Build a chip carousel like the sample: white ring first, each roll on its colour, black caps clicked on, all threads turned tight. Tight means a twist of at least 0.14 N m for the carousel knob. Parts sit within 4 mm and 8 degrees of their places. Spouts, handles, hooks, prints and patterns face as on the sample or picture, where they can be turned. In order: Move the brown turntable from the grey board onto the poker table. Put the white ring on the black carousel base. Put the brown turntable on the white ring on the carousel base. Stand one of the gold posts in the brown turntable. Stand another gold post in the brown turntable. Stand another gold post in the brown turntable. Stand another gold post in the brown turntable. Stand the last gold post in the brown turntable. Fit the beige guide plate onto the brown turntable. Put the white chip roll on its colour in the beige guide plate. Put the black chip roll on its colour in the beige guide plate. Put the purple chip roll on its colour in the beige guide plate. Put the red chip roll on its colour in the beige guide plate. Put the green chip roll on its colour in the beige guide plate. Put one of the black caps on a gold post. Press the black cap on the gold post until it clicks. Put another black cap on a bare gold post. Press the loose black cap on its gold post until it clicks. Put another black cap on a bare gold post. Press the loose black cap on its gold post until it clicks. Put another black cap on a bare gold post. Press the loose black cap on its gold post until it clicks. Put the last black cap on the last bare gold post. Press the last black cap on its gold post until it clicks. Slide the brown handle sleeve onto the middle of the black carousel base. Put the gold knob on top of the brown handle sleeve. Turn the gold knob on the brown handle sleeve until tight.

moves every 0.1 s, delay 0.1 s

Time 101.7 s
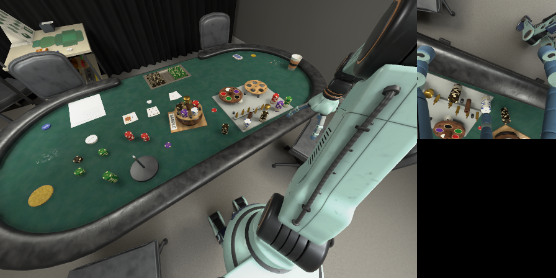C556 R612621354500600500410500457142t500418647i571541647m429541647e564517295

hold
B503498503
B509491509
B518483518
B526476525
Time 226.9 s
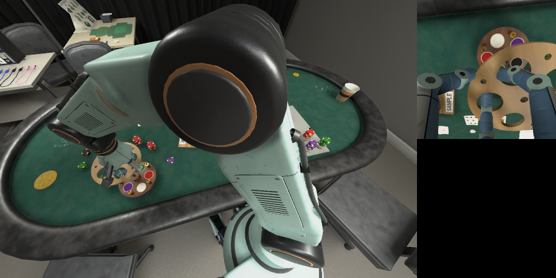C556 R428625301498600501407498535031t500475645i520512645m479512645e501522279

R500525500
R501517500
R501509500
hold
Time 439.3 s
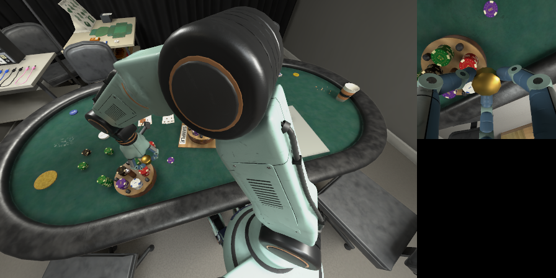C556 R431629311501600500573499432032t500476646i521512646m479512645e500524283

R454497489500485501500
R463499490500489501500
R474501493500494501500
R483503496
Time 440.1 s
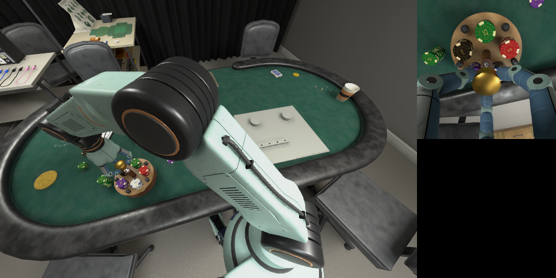C556 R412629307500600500584500445032t500476646i521512646m479512645e488533283

R500506500
R500513499
R500515500
R501512500
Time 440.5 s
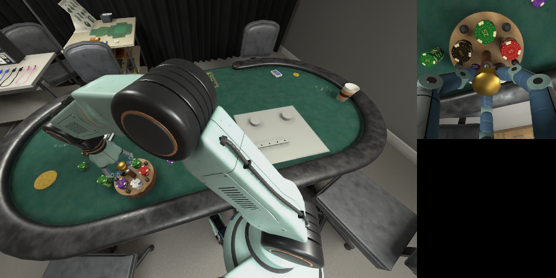C556 R412633306500600500584500445032t500476646i521512646m479512645e487534283

R501509500
R500507500
R500504500
hold
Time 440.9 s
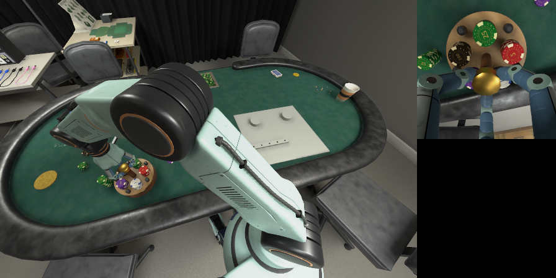C556 R412636306500600500584500445032t500476646i521512646m479512645e486535283

R500500499499499500500
hold
hold
R500500499500523500500t500527486i468479476m531480478
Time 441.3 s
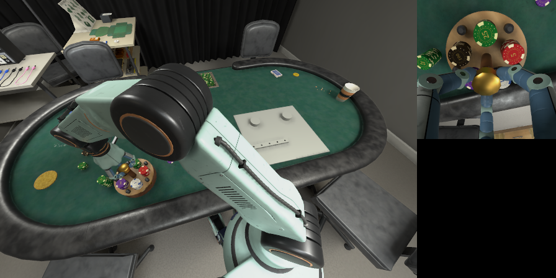C556 R412636306500600499584500446032t500476646i521512646m479512645e486535284

R500500499500546500500t500523489i472481481m527482483
R499500500500556500500t500521491i475483484m524483486
R499500500500556500500t500519492i477484486m521485487
R499500500500555500500t500518492i478485487m520486488
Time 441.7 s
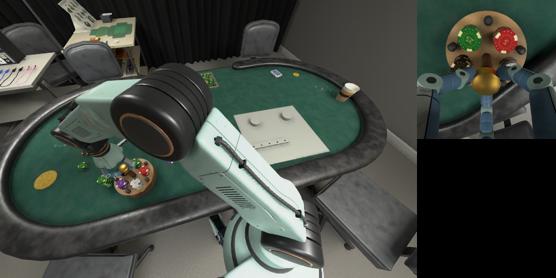C556 R412636307499600500525500403033t500475646i521511646m479512646e486535284

R498500500500554500500t500517493i480486489m518487490
R498500501500555500500t500516493i481487489
R499500501500555500500m517487491
R499500502500555500500t500516494i481488490m516488491
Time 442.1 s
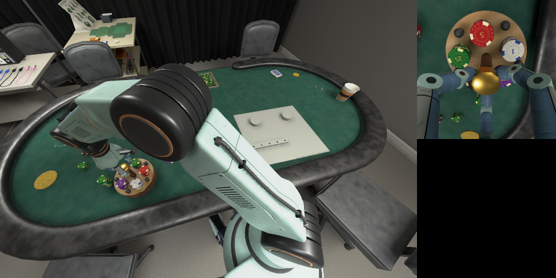C556 R412636307499600500447500415034t500474646i522511646m479512646e486535284

R499500502500556500500t500515494
R499500502500556501500i482488490m515488492
R499500502500556501500i482489490
R500500503500556500500
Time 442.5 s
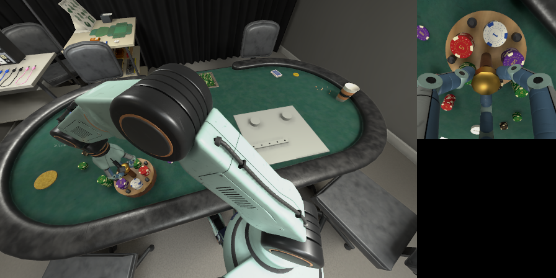C556 R412636307499600500402499482034t500474646i522511646m479512646e486535284

R500500503500555500500
R501500502501554500500
R501500502501555500500
R501500502500555500500
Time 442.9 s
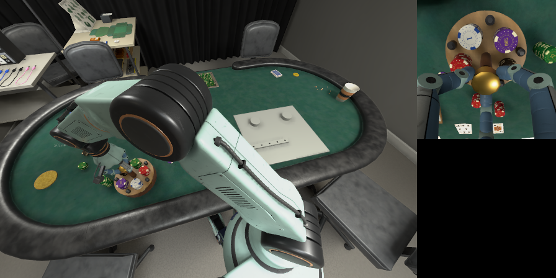C556 R412636307500600501419499559034t500474646i522511646m479512646e486535284

R501500502500556500500
R502500502501555500500
R502500501501555500500
R502500501500555500500
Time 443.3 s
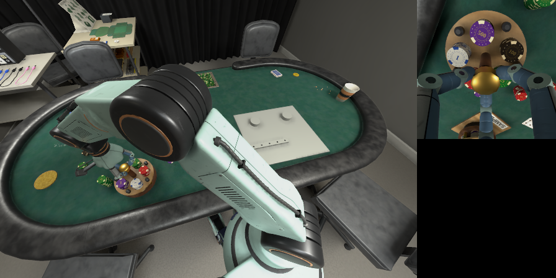C556 R412636307500600501478500598034t500474646i522511646m479511646e486535284

R502500501500556500500
R502500500501555500500i483490491m514489492
R501499500501555500500
R501499500500555500500
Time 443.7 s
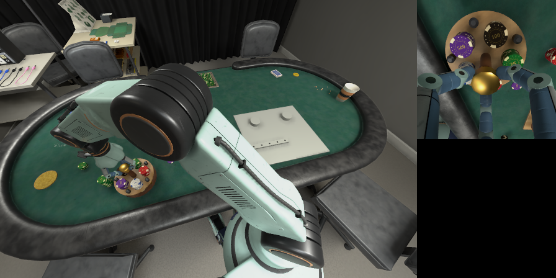C556 R412636307500600500566500575034t500474646i522511646m479511646e486535284

R501500499500555500500
R501499499500554499500
R500499499500551499500
R500499499500533500500
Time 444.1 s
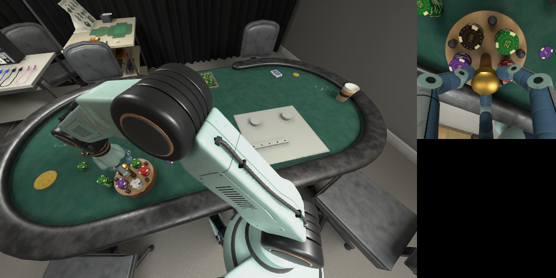C556 R412636307500600499600500505034t500474646i521511646m478511646e486535284

R500499500500512500500
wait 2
R500500499t500512495i487492494m511491494
Rt500504499i496497499m504497499
Rt500499500i501500500m499501500
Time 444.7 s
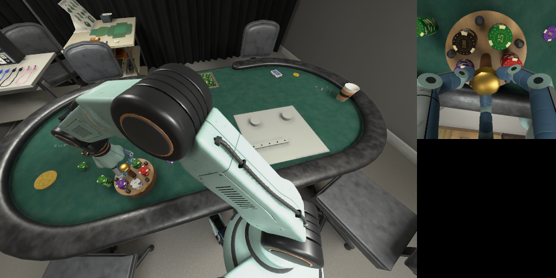C556 R412637307500600499600500495035t500474646i522512646m478511646e486535284

Rt500497500i503501500m497502500
Rt500495500i504502500m496502500
Rt500494500i505504500m495503500
Rt500496500i505504500
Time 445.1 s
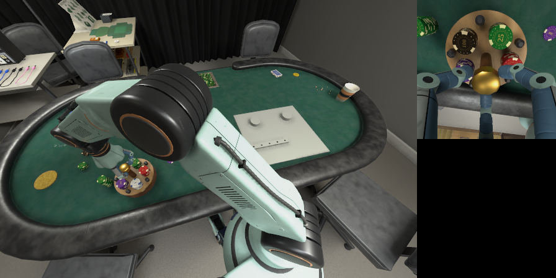C556 R412636306500600499600500495044t500468647i526514646m474514646e486535284

Ri503503500m497502500
R500500501500496500500
R500500501500477500500m499501500
R500500500500457500500
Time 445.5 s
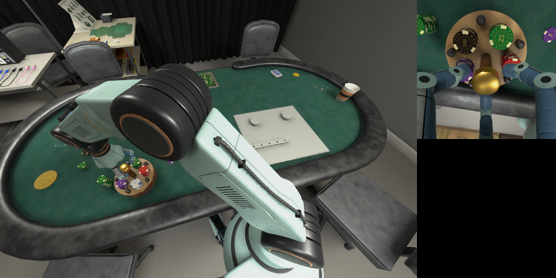C556 R412636307500600499600500501050t500467647i529517646m471516646e486535284

R500500500500447500500
R500500500500446501500
R500500500499445501500
R500499500499445500500
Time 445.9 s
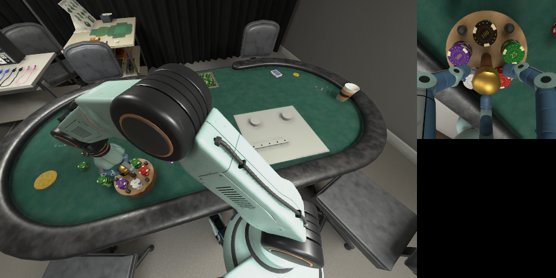C556 R412637307500600500571500571050t500467647i529517646m471516646e486535284

R500499500500444500500
R500500500500445500500
R500500500500446500500
R500500501499444500500
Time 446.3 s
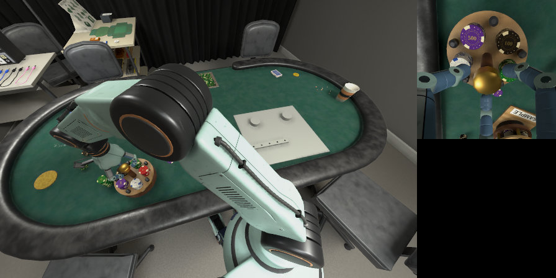C556 R412636307500600500485500599050t500467647i529517646m471516646e486535283

R500500501499445500500
R500500500500445501500
R499500500500444501500
R499499500500444500500
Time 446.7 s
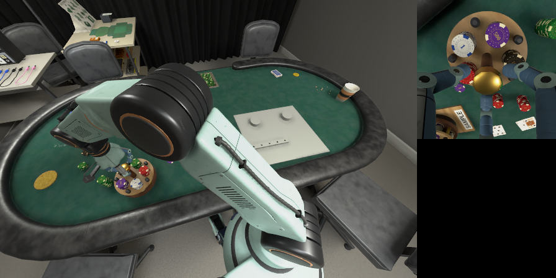C556 R412636307500600500418500557050t500467647i529517646m471516646e486535284

R500500500500444500500
R500500500500444500500
R500499500500445500500
R500500500500446500500
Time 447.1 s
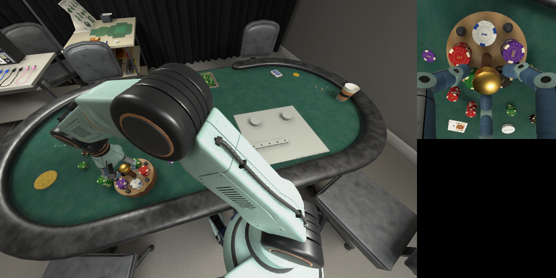C556 R412636307500600500402500478050t500467647i529517646m471516646e486535283

R500500500500445500500
R500500500500445500500
R500500500500446500500
R500500500500445500500
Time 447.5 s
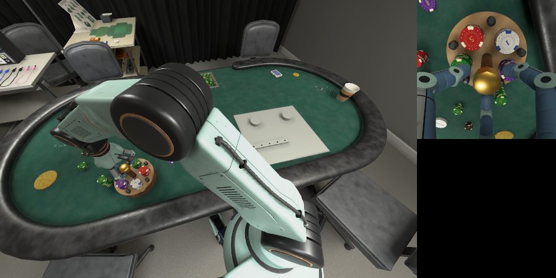C556 R412636307500600500449500414050t500467647i529517646m471516646e486535283

R499499501500444500500
R499499501500445500500
R500500500500445500500
R500500500500444500500
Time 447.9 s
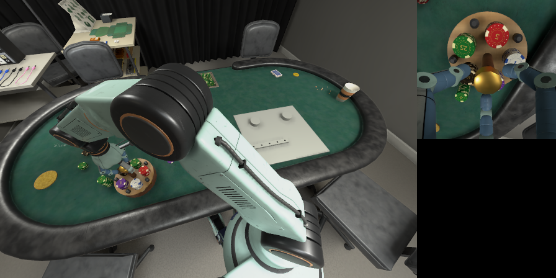C556 R412636307500600500519500402050t500467647i529517646m471516646e486535284

R500500500500444500500
R500500500500449500500
R500500500500468500500
R500500500500488500500
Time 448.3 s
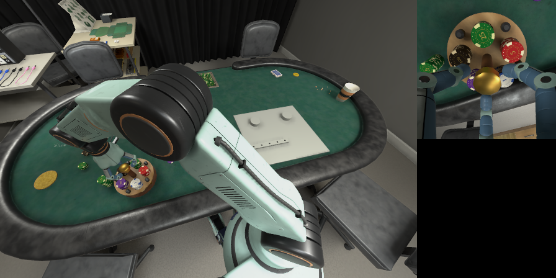C556 R412636307500600500583500444050t500467647i529517646m471516646e486535284

hold
Rt500506500i495497500m505498500
Rt500502500i499499500m501500500
Rt500506498i492496498m508496498
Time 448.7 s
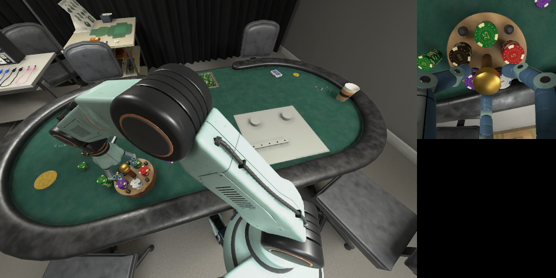C556 R412636307500600500584500446044t500470647i526515646m474515646e486535284

Rt500505500i496498500m503498500
Rt500504501
Rt500502501i502501501m498502501
Ri499500500m501500500
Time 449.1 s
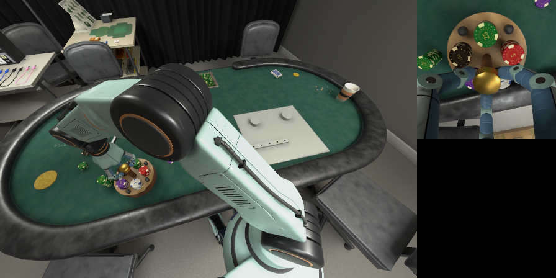C556 R412636307500600500584500446038t500474647i524514646m475514646e486535284

Rt500506497i492495497m508495497
Rt500512495i484491493m516491494
Rt500514494i482489491m519489491
R500500500500504500500
R500500500500523500500m517490492
R500499500500543500500i483491492
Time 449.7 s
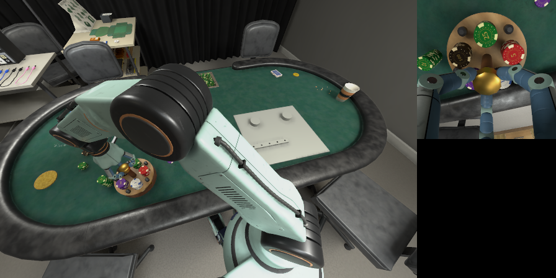C556 R412636307500600500583500444034t500476646i522512646m478513646e486535284

R500499500500553500500
R500500500500555500500
R500500500500555500500
R499500500500556500500
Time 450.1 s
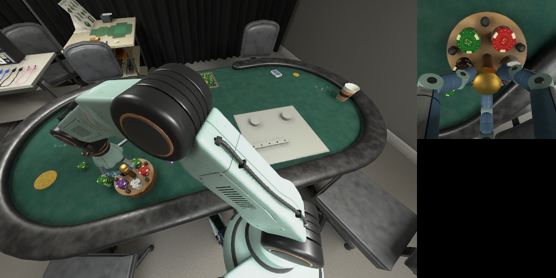C556 R412636307500600500526500403034t500476646i522512646m478513646e486535284

R499500500500555500500
R499499500500555500500
R499499500500555500500
R499500500500556500500
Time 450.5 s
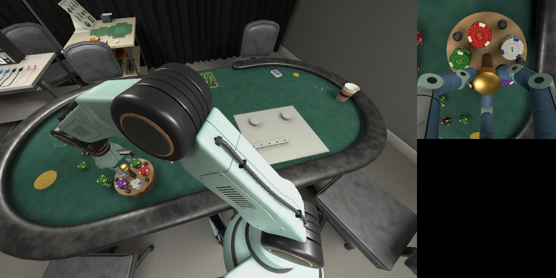C556 R412636307500600500438500421034t500476646i522512646m478513646e486535284

R499500501500555500500i481492492
R499500501500556500500
R499500501500555500500
R499500501500554500500m515489492
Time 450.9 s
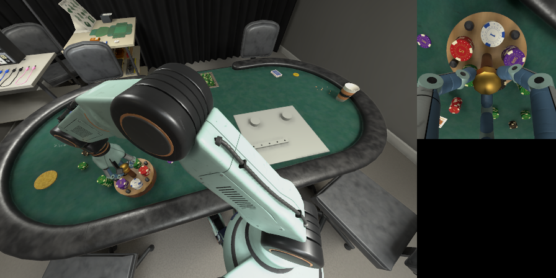C556 R412636307500600500402500482034t500476646i522511646m478513645e486535284

R499500501500554500500
R499500501500555500500
R499500501501556500500
R499500502501556500500
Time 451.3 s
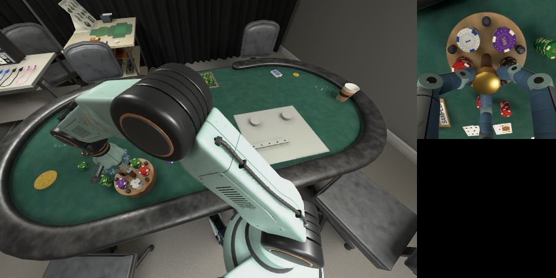C556 R412636307500600500426500567034t500475646i522511646m478512645e486535284

R500500502500555500500
R500500502500555500500i483493492
R500500501500555500500
R500500501500556500500
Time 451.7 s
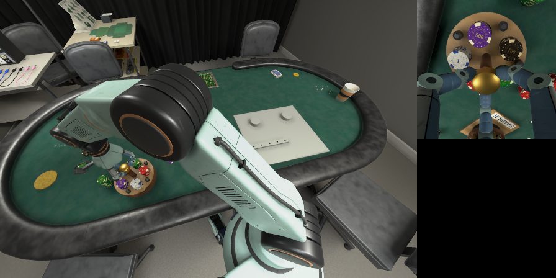C556 R412636307500600500499500600034t500475646i521511646m477512646e486535284

R500500501500555500500
R500500501501556500500
R500499501501555500500
R500499500500555500500
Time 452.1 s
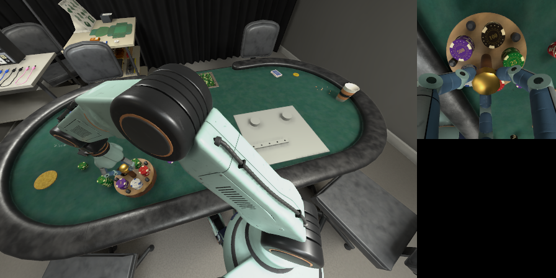C556 R412636307500600500573500568034t500475646i521512645m477512646e486535284

R500500500500555500500
R500500500500552500500
R500499500500532500500
hold
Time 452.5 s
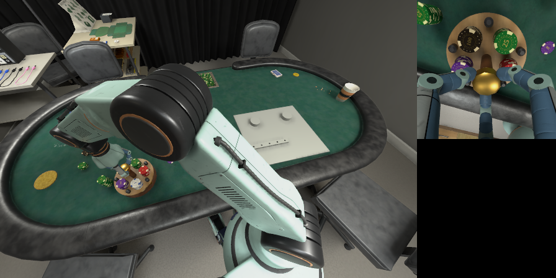C556 R412636307499600500600501499034t500476646i521512646m477512646e486535284

R500500500500502500500i484491492m518491492
hold
hold
Rt500510496i488493494m514493494
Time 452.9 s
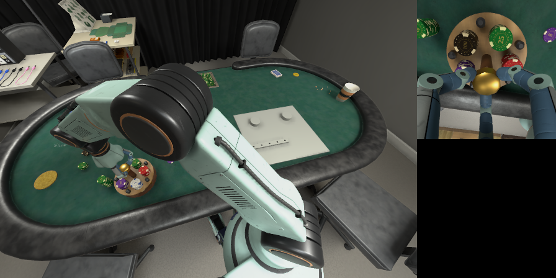C556 R412636307499600500600501495035t500475646i522512646m476513646e486535284

Rt500503499i496498499m505497499
Rt500499500i501500500m499500500
Rt500497500i502501500m497501500
R500500500t500495500i504502500m496502500
Rt500493500i506504500m495504500
Rm497503500
hold
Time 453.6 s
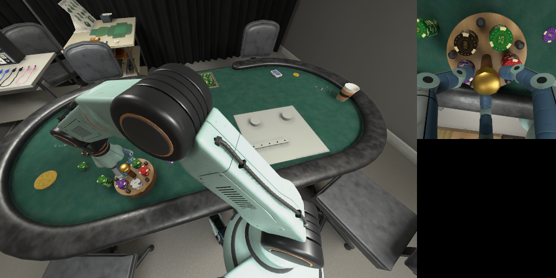C556 R412636307499600500600501495044t500470646i525514646m473515646e486535284

R500500500500496500500
R500500500500477500500
R500500500500457500500i500500501
R500500500500448500500
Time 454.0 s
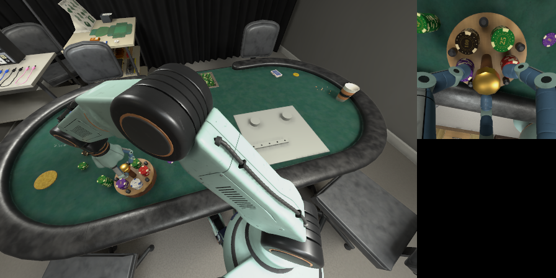C556 R412636307500600500598501518050t500467646i529517646m471516646e486535284

R500500500500445500500
R500500500500444500500m500500501
R500500500500444500500
R500500500500444500500
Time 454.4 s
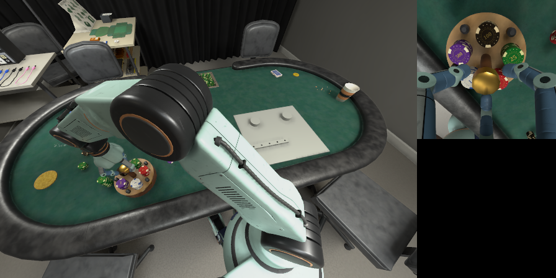C556 R412636307500600500554500584051t500467646i529517647m471517647e486535284

R500500500500445500500
R500500500500446500500
R500500500500445500500
R500500500500445500500
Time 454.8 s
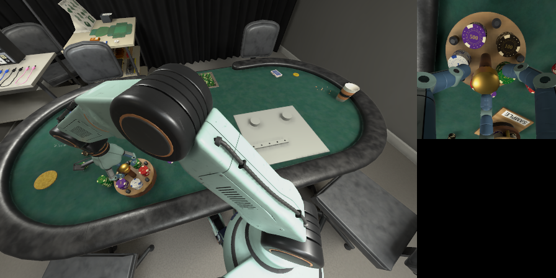C556 R412636307500600500475500597050t500467646i529517647m471517647e486535283

R500500500500445500500
R500500500500446499500
R500500500500445499500
R500500500499445500500
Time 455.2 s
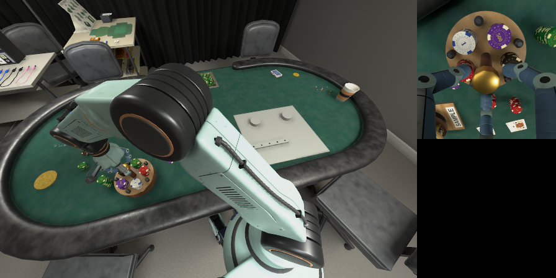C556 R412636307500600500417500556050t500467646i529517647m471516647e486535283

R500500500499444500500
R500500500500446500500
R500500500500445500500
R500500500500445500500
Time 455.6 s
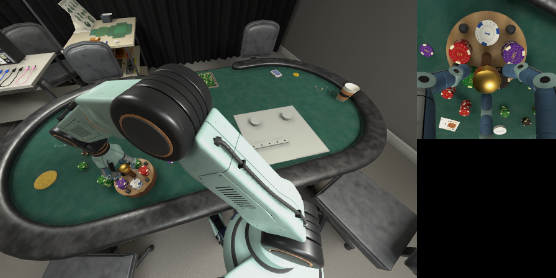C556 R412636307500600500405500469050t500467646i529517647m471516647e486535284

R500500500500444500500
R500500500500446500500
R500500500500445500500
R500500500500445500500
